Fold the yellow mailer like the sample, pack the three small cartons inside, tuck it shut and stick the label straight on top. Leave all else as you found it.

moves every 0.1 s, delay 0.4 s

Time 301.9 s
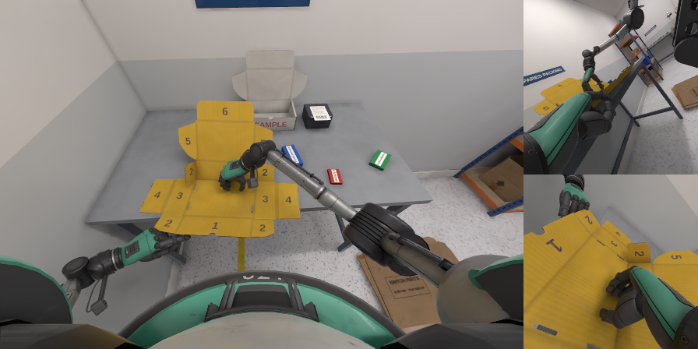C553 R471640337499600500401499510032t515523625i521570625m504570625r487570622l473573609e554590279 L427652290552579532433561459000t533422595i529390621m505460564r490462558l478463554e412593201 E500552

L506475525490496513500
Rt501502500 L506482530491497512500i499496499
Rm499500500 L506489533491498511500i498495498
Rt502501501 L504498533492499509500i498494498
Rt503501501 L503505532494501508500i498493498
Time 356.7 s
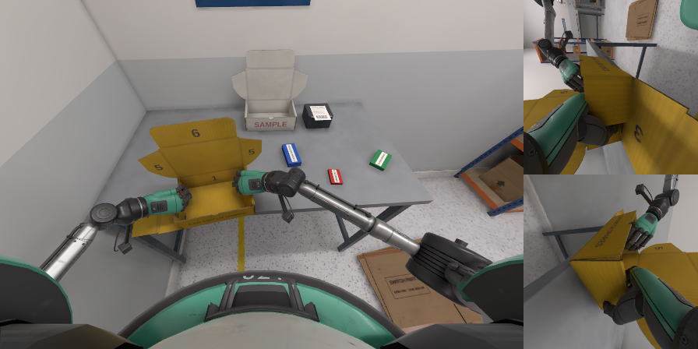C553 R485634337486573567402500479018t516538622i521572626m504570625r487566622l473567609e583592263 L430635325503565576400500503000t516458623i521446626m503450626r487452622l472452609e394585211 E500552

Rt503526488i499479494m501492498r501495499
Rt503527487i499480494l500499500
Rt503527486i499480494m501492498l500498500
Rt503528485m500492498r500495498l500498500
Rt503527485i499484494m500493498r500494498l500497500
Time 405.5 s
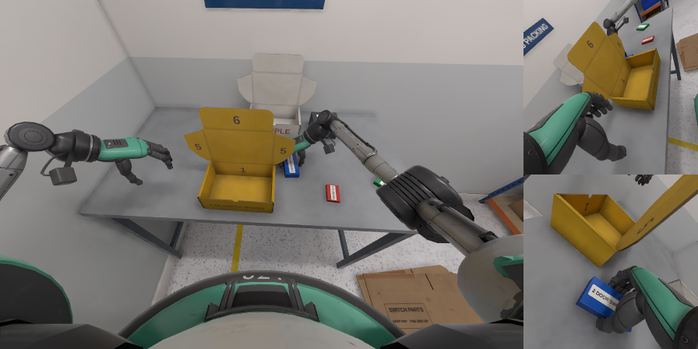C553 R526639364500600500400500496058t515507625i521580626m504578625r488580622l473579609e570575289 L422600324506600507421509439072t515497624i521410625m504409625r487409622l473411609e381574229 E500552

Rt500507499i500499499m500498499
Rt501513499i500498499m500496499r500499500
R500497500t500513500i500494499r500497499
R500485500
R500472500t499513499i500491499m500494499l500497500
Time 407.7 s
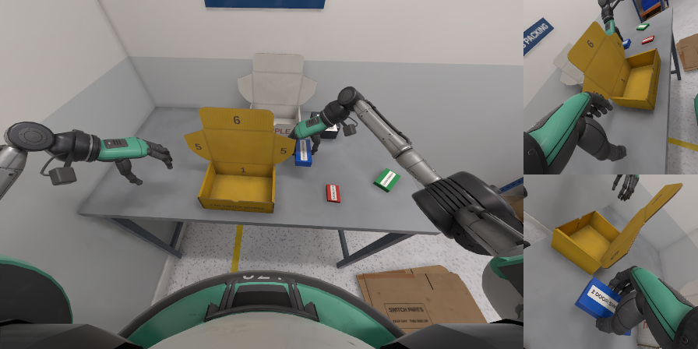C553 R535616359500600500400500508051t515507624i521573625m504573625r488572622l473569609e587573283 L422600324506600507422509439072t515497624i521410625m504409625r487409622l473411609e381574229 E500552

R473495452500517500500
R465496455500513500500
R456497467499504501500
R448499481499496501500
R443500494499489500500t498514499i500493499
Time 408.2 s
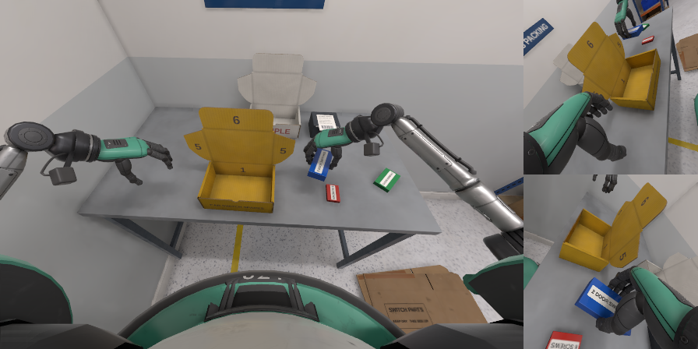C553 R543610340500600500409500541051t515507624i521573625m504573625r488572622l473569609e606573261 L422600324506600507421509439072t515497624i521410625m504409625r487409622l473411609e381574229 E500552

R442501501500485500500
R442501505500483500500
R443502507500484501500
R443502509500487501500
R444503511500489500500
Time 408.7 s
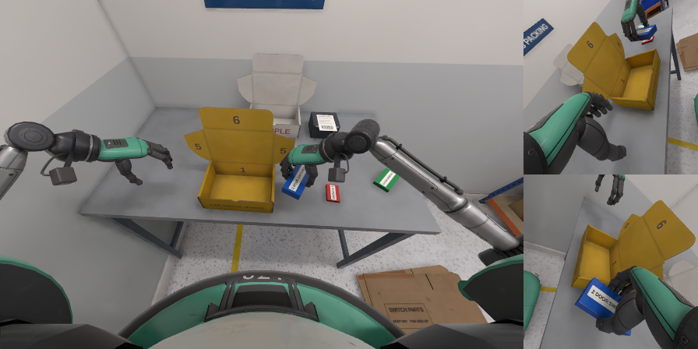C553 R520610325500600499410500544051t515507624i521573625m504573625r488572622l473569609e602578261 L422600324506600507421509439072t515497624i521410625m504409625r487409622l473411609e381574230 E500552

R444503513501491500500
R445504515501492501500
R447509515501493501500
R453516513500493501500
R469529508t500514500
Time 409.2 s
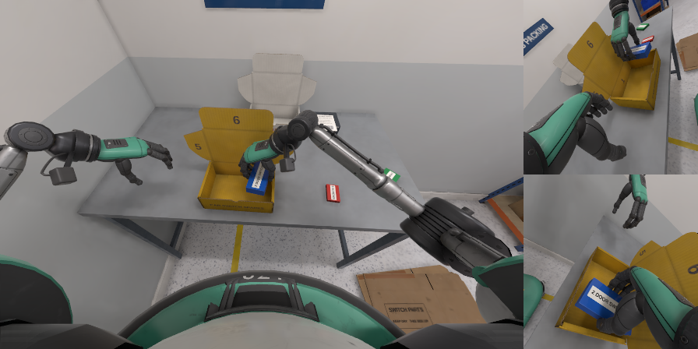C553 R490611329500600499402500520051t514507624i521573625m504573625r488572622l473569609e579583278 L422600324506600507421509439072t515497624i521410625m504409625r487409622l473411609e381574229 E500552

R486540504
R498545502501500501500
R502541501
R502532500
R500523499
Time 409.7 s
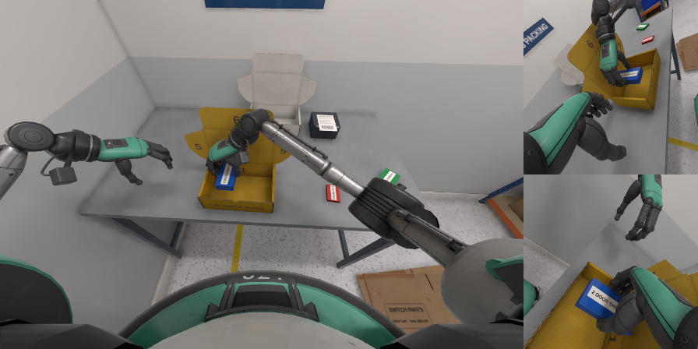C553 R465620336500600498400500507051t514507624i521573625m504573625r488572622l473569609e555582286 L422600324506600507421509439072t515497624i521410625m504409625r487409622l473411609e381574229 E500552

R500512500
hold
hold
hold
hold
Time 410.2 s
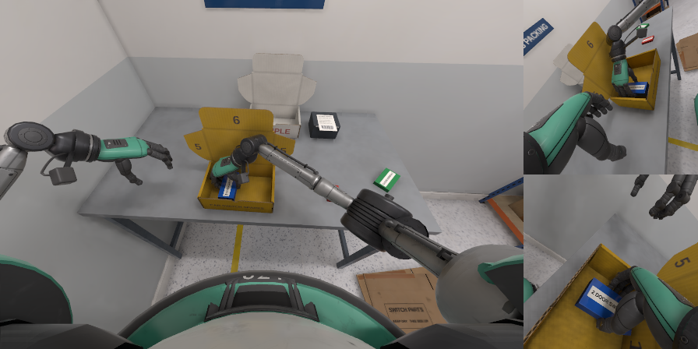C553 R465636336499600499400499507051t514507625i521573626m504573625r488572622l473569609e553585283 L422600324506600507421509439072t515497624i521410625m504409625r487409622l473411609e381574229 E500552

Rt501514499
R500499499
hold
hold
hold
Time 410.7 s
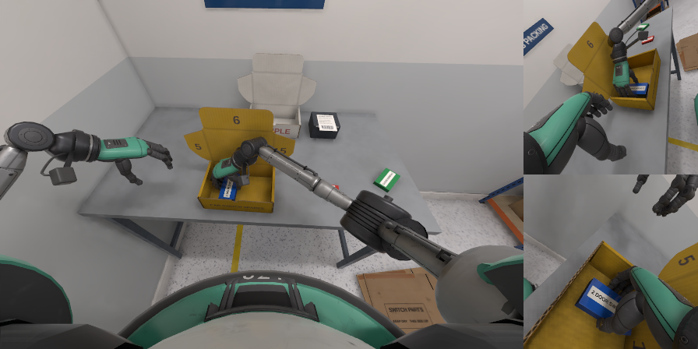C553 R465638336499600499400499507051t515507625i521573626m504573625r488572622l473569609e553586283 L422600324506600507421509439072t515497624i521410625m504409625r487409622l473411609e381574229 E500552

Rt500507500i500497500m500498500r500499500
Rt500500501i500499500m500499500r500499500
Rt500499500i500501500m500501500r500501500l500501500
Rt500499500i500502500m500502500r500502500l500502500
Rt500499500i500503500m500503500r500503500l500503500
Rt500498500i500503500m500503500r500503500l500504500
Rt500494500i500512500m500512500r500512500l500513500
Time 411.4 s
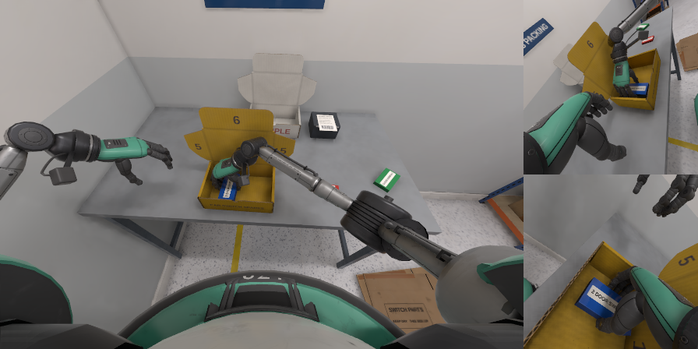C553 R465637336499600499400499507053t516506625i521573626m504573625r488572622l473569609e553586283 L422600324506600507421509439072t515497624i521410625m504409625r487409622l473411609e381574229 E500552

Rt500496500i500513500m500513500r500514500l500518499
Rt500499500
Rt500504500m500505500
R500490500t500505500
R500472500
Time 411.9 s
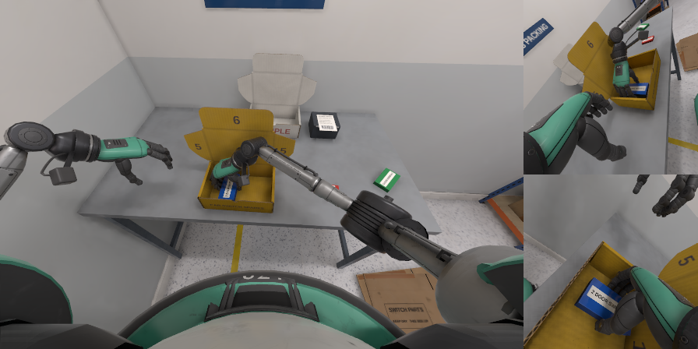C553 R465637336499600499400499507062t515502625i521580626m504579626r488578622l473576610e553586283 L422600324506600507421509439072t515497624i521410625m504409625r487409622l473411609e381574229 E500552

R500457501
R501453501
R509457498500501499500e513488509
R522463494500503499500
R536474490500505499500m500499500
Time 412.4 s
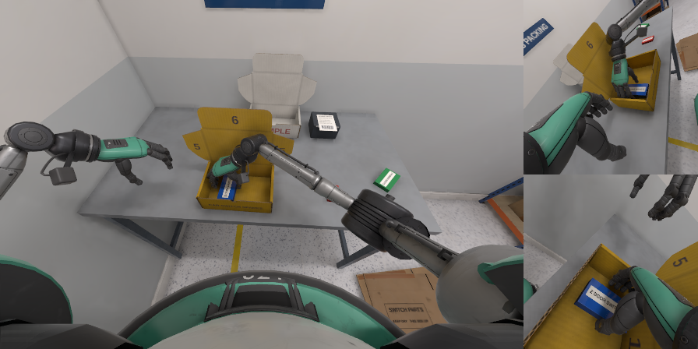C553 R465633336499600499400499507070t516504625i521589626m504589626r487589622l473590608e554585284 L422600324506600507421509439072t515497624i521410625m504409625r487409622l473411609e381574229 E500552

R547486488499507500500
R553494486499508500500
R555497486499508500500
R555498489500507499500t499494500i500506500m500507500r500507500l499506498
R556499494500507499500t499492500i500508500m500508500r500509500l499507498
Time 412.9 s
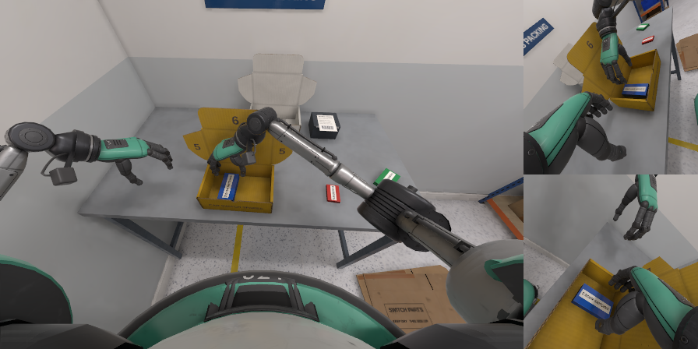C553 R473613334500600500401500511070t516504625i521589626m504589626r487589622l473590608e564581286 L422600324506600507422509439072t515497624i521410625m504409625r487409622l473411609e381574229 E500552

R556499499499508499500l499506498
R556500504499508500500
R556501508499508500500
R556501510500507500500
R556501510500507499500
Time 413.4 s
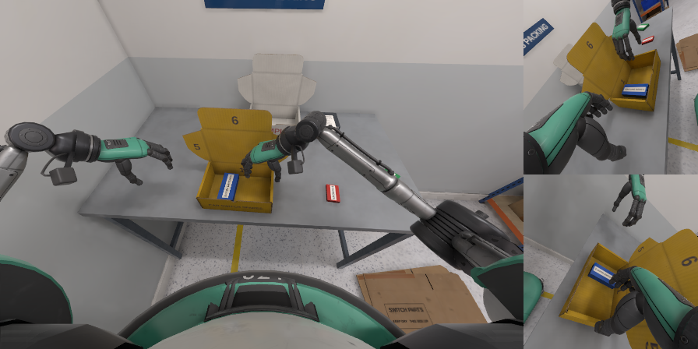C553 R500610328500600500403500524080t515499625i521595626m504594626r487595622l472595607e588582274 L422600324506600507422509439072t515497624i521410625m504409625r487409622l473411609e381574229 E500552

R555501510500508499500
R555501510499508500500
R555501510500508500500
R555501509500507499500
R555501509500507499500
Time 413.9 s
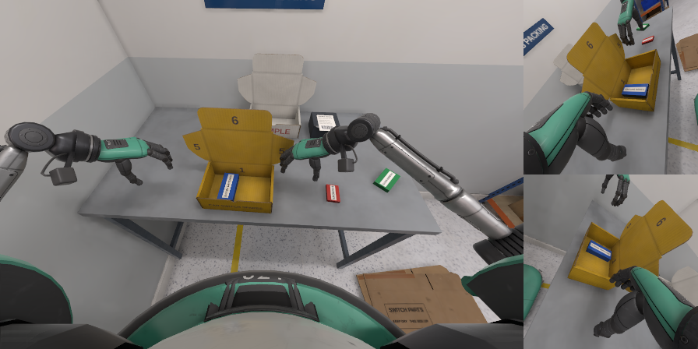C553 R532611332500600500408500539086t514496625i521597626m504596626r487598622l472598606e607574259 L422600324506600507422509439072t515497624i521410625m504409625r487409622l473411609e381574229 E500552

R555500510500508500500
R555501510500508500500
R555501509500507499500
R555501509500507499500
R555500510500508500500
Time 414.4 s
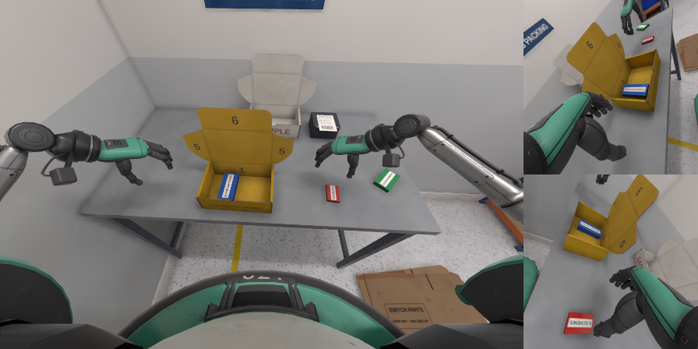C553 R560611337500600500414500551086t514496625i521597626m504596626r487598622l472598606e616565250 L422600324506600507422509439072t515497624i521410625m504409625r487409622l473411609e381574229 E500552

R555500510500508500500
R555501510500508500500
R555501509500507499500
R554501509500507499500
R554500509500508499500
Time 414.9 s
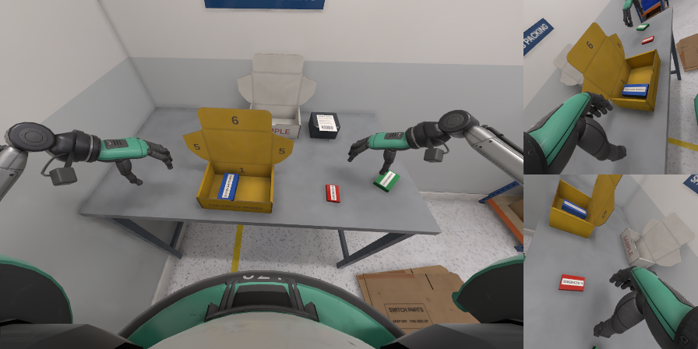C553 R586612342500600500421500561086t514496625i521597626m504597626r487598622l472598606e619561247 L422600324506600507422509439072t515497624i521410625m504409625r487409622l473411609e381574229 E500552

R542500508500506500500
R522500504
hold
hold
R499499500500501499500
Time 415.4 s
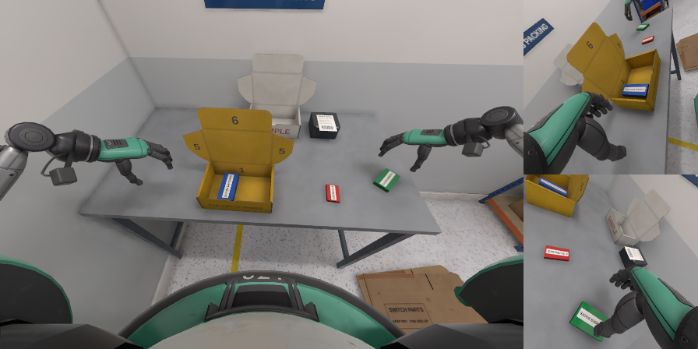C553 R617612347500600500431500572086t514496625i521597626m504596626r487598622l472598606e617561252 L422600324506600507422509439072t515497624i521410625m504409625r487409622l473411609e381574229 E500552

R500500500
hold
hold
hold
hold
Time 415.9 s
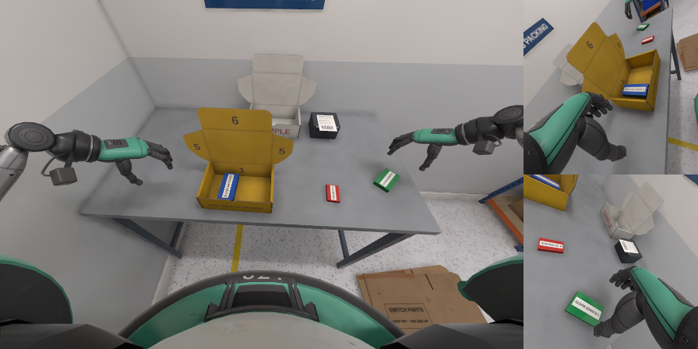C553 R620612348500600500432500573086t514496625i521597626m504597626r487598622l472598606e617561252 L422600324506600507421509439072t515497624i521410625m504409625r487409622l473411609e381574229 E500552

hold
R499517498t501504500i500497500m500496500r500496500l501496502
R498535497e496509500
R497545496t500504500i500497500r500496500l500497501
R498542497t500501500i500501500m501500500
R498535497t500505501i500499500m500499500
R499526499t500501500i500500499
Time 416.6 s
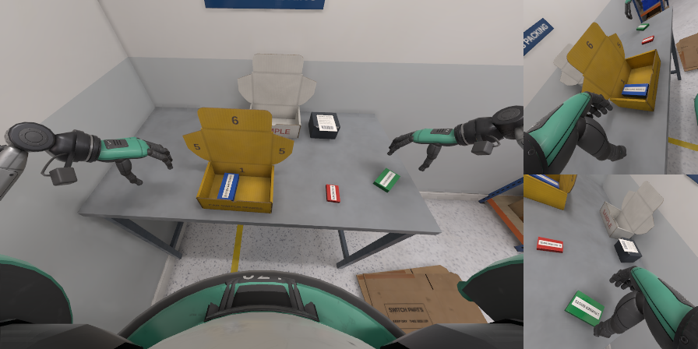C553 R620614347500600500432500574084t515497625i521596626m504596626r487597622l472597606e617562252 L422600324506600507421509439072t515497624i521410625m504409625r487409622l473411609e381574229 E500552

R500522499t500501500i500501500
R500521500t500504500i500499500m500498500
R500514500t500499500m500500499
Rt500503500i500496500m500499500
R500499500t500497500i500501500m500501500
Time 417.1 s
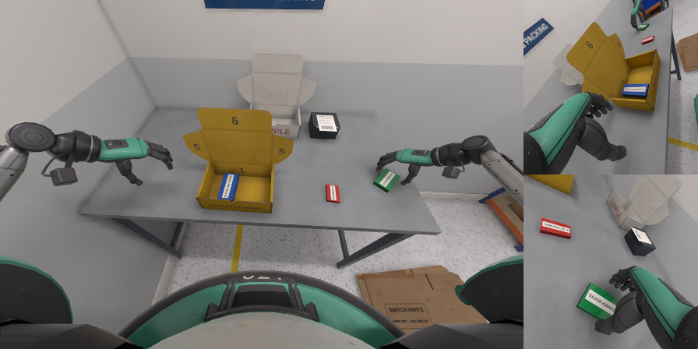C553 R619634346500600499432500573075t515503625i521593626m504592626r488593622l472594607e613568253 L422600324506600507421509439072t515497624i521410625m504409625r487409622l473411609e381574229 E500552

Rt500499499i500499499m500497500r500498500l500492502
Rt500502500i500496500m500495500r500495500l500489502
Rt500503500m500495500
Rt500504500i500494500m500495500r500495500l500494500
Rm500495500r500495500l500495500
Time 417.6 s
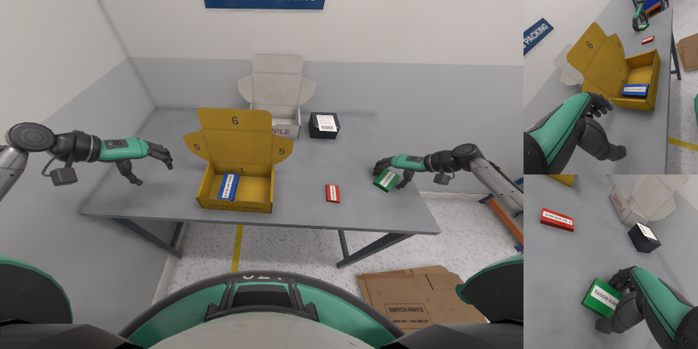C553 R619640346500600500432501573072t515504625i521592626m504591625r488593622l472594607e611571255 L422600324506600507421509439072t515497624i521410625m504409625r487409622l473411609e381574229 E500552

Rt500503500i500495500m500495500r500495500l500495500
Rt500503500i500495500m500495500r500495500l500495500
Rt500504500i500495500m500495500r500495500l500495500
Rt500504500i500495500m500495500r500495500l500495500
Rt500499500i500495500m501500500r500495500l500495500
